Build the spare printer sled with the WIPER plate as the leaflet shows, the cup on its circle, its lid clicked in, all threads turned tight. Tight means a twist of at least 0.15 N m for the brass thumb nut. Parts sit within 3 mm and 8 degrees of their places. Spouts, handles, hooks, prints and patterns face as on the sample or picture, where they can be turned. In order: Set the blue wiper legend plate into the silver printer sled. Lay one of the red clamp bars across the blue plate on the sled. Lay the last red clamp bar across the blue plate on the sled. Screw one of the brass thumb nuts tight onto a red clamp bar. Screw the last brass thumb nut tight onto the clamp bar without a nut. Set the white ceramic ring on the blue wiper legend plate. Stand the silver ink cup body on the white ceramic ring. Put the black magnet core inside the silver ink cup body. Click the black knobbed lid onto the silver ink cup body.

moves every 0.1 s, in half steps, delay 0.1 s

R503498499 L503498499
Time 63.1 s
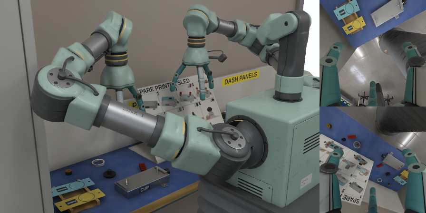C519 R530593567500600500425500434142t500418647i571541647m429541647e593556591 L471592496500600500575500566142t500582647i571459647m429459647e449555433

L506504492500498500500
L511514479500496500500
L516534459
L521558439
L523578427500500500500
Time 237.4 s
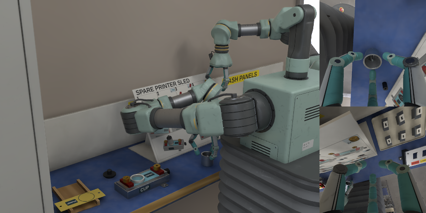C519 R565614650500600500599500483035t500475646i522512647m478513647e635553638 L544657574500600500401500515055t500536646i530482646m470482646e481611547

Li502499500
Li501500500
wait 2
Lt500495500i493504500m508504500
Li491505500m509505500
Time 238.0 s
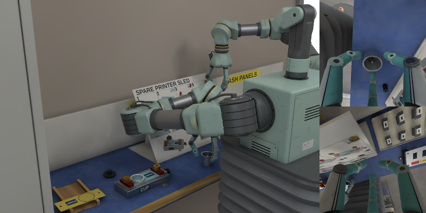C519 R565614650500600500599500483035t500475646i522512647m478513647e635553638 L544658574500600500401500515060t500538647i533481646m467481647e481613547

Lt500495500i496502500m505503500
Lt500495500i496502500m504502500
Lt500495500i500501500m501500500
Lt500497499i495503498m505503498
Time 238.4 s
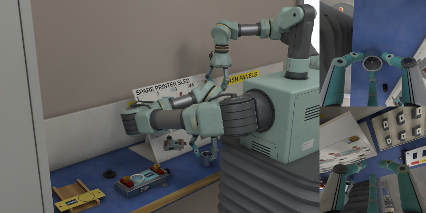C519 R565614650500600500599500483035t500475646i522512647m478513647e635553638 L544658574500600500401500515046t500532647i527484647m474485647e481613547

Lt500493497i488507496m512507495
Lt500488495i482510492m518511492
L497486496t500487495i482510492m519510492
L495466493i482509492
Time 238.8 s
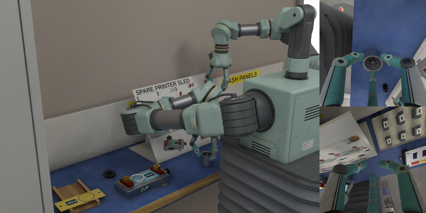C519 R565614650500600500599500483035t500475646i522512647m478513647e635553638 L544658574500600500401500515041t500529646i525486646m476487646e481613547

L478446482
L450432466500502500500
L416432445500504500500
L386438428
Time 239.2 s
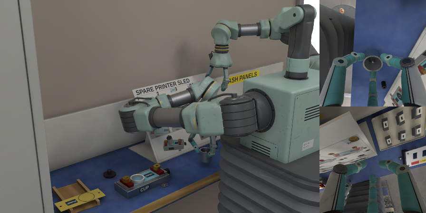C519 R565614650500600500599500483035t500475646i522512647m478513647e635553638 L541653573500600500401500515041t500529646i525487646m476487646e479609545

L368448415
L360456408
L357462405499498502500
L357466405499496502500
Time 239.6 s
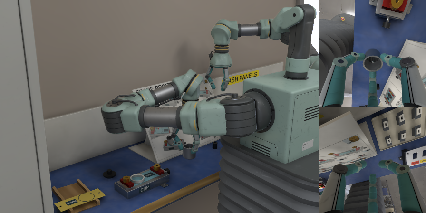C519 R565614650500600500599500483035t500475646i522512647m478513647e635553638 L523645562500600500401500517041t500529646i525487646m476487646e467601524

L356474404
L356482404
L359492406
L366504409
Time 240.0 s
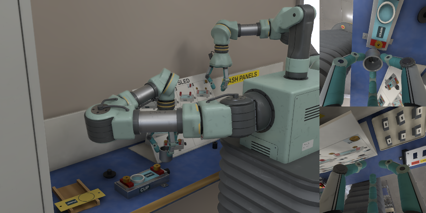C519 R565614650500600500599500483035t500475646i522512647m478513647e635553638 L499641547500600500401500515041t500529646i525487646m476487646e461594486

L386516423
L415528442499502502500
L445528462
hold
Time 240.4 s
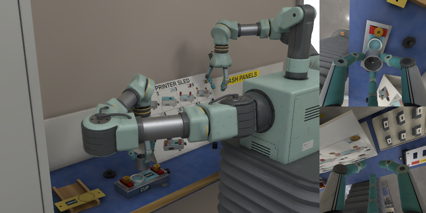C519 R565613650500600500599500483035t500475646i522512647m478513647e635553638 L482643536500600500401500515041t500529646i525487646m476487646e464593467

hold
hold
hold
L503498499
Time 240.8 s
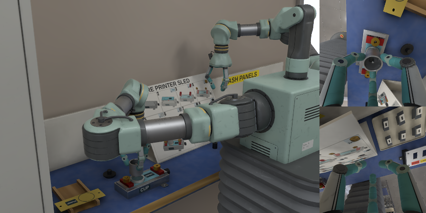C519 R565614650500600500599500483035t500475646i522512647m478513647e635553638 L480645534500600500401500516041t500529646i525487646m476487646e465593466

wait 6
L506496501
hold
hold
hold
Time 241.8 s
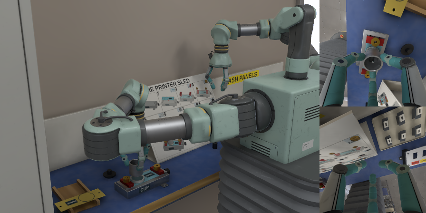C519 R565614650500600500599500483035t500475646i522512647m478513647e635553638 L480646534500600500401500516041t500529646i525487646m476487646e465593466

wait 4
L504498500500502500500t500481492i473513486m526515486
L506500501500504500500t500477489i468516481m531517481
L506504501t500477489
L506508501500504500500
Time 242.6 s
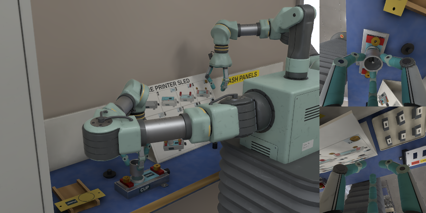C519 R565614650500600500599500483035t500475646i522512647m478513647e635553638 L480646534500600500401500517040t500528645i524486646m476487646e465594466

L504510500m532517481
L503512499t500477489i468517480m532517480
L503512499
L503512499
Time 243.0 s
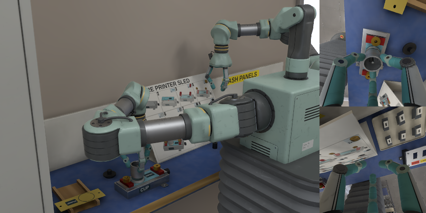C519 R565614650500600500599500483035t500475646i522512647m478513647e635553638 L481648534500600500402500518039t500527645i524486646m476487646e465594466

L503512499i467517480m533518480
L503512499
L503512499
L503512499
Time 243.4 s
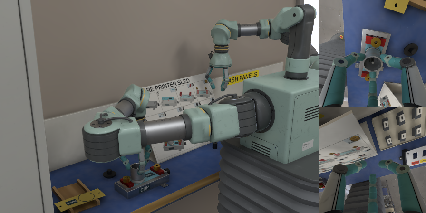C519 R565614650500600500599500483035t500475646i522512647m478513647e635553638 L481650534500600500402500518039t500527645i524486646m476487646e465595466

L503516499
L503518499
L503520499t500476489i467518479m534518479
L503522499
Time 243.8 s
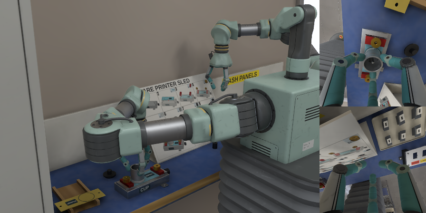C519 R565614650500600500599500483035t500475646i522512647m478513647e635553638 L481651534500600500402500518039t500527645i524486645m476487645e465595466

L503526499t500475488i467519479m534519478
L503530499
L503532499t500474487i466519478
Lt500473486i464519477m535520476
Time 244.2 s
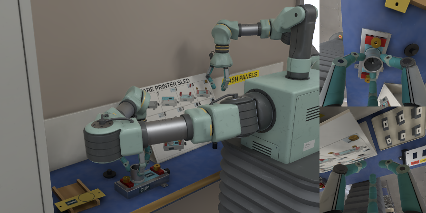C519 R566613650500600500599500483035t500475646i522512647m478513647e635553638 L481651535499600501402499518039t500528645i525487644m477487645e465595466

Lt500471486i463520476m536520475
L498498499t500471486m537520475
hold
hold
L501502498
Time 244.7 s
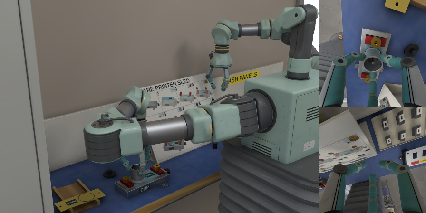C519 R565614650500600500599500483035t500475646i522512647m478513647e635554638 L480651535500600500402500518039t500528644i525487644m477487645e465595466

Li462520475
L504502496502500501500
L504496497500500500500
hold
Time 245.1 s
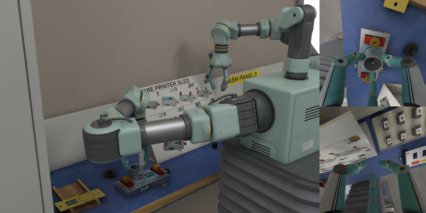C519 R565614650500600500599500483035t500475646i522512647m478513647e635553638 L480651535500600500402500518039t500528644i525488645m477487645e465595466

hold
hold
hold
hold
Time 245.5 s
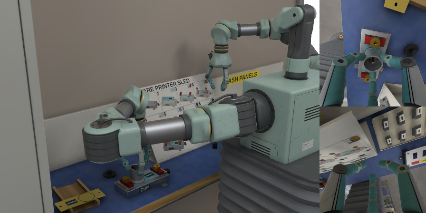C519 R565614650500600500599500483035t500475646i522512647m478513647e635553638 L480651535500600500402500518039t500528645i525488645m477487645e465595466

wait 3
Lt500483493i477512489m522513488
Lt500498500i497501500m503501500
Lt500501500i501500500m499499500
Lt500502500i502499500m498499500
Lt500503500i502499500m498499500
Li502499500m498499500
Lt500502500
Lt500501500i502498500m497498500
Lt500502501i502498501m496498501
Lt500503501i502497501m496497501
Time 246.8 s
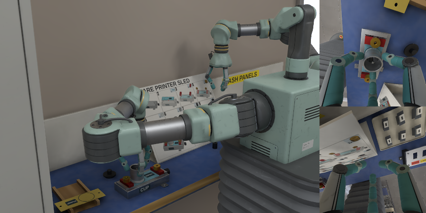C519 R565614650500600500599500483035t500475646i522512647m478513647e635553638 L480651535500600500402500518049t500533645i529485645m472485646e465595466

L504488500
L506470501i501498500
L520452514500504500500t500501500i501499500
L547444541500510500500
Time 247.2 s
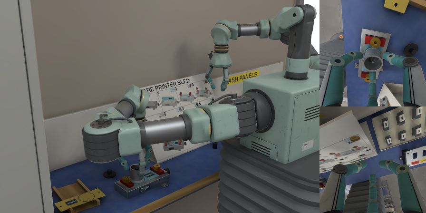C519 R565614650500600500599500483035t500475646i522512647m478513647e635553638 L481649535500600500402500518056t500536646i531482646m469482646e465595467

L576454571500516500500
L602476600500520500500
L618498617500520500500
L627512626
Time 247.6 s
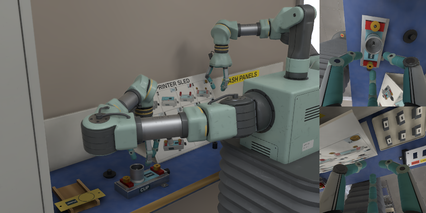C519 R565613650500600500599500483035t500475646i522512647m478513647e635553638 L488643543500600500403500524056t500536646i531482646m469482646e462595479

L631518628500502500500
L632518630500484500500
L632516630500466500500
L632514630500450500500
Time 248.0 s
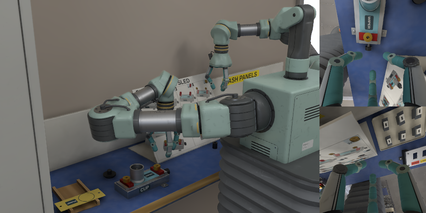C519 R565614650500600500599500483035t500475646i522512647m478513647e635553638 L507646562500600500404500528056t500536646i531482646m469482646e462599509

L632512630503448499500
L632512630503454499500
L633510628
L634510627500492500500
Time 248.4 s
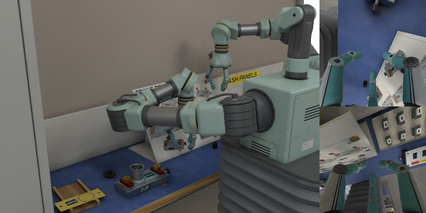C519 R565614650500600500599500483035t500475646i522512647m478513647e635553638 L528648584500600500400500501057t500536646i531482646m469482646e477605544

L631510623500510500500
L626510619502522501500
L610516602503526499500
L586522578503522499500
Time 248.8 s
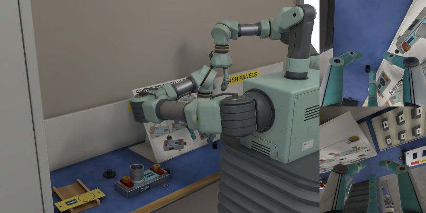C519 R566614650500600500599500483035t500475646i522512647m478513647e635553638 L547650602500600499400500504057t500536646i531482646m469482646e494604563

L558524553503516499500
hold
L514508512
hold
